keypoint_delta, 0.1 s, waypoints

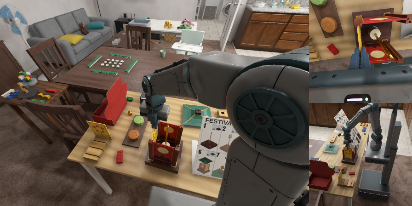R 1 494 370, 0 100 -1, 96 0 -29, 2. Base. Camera 725, 0 69 72, 100 0 0

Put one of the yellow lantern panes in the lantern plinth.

R500533500504501498495501501 B500500500
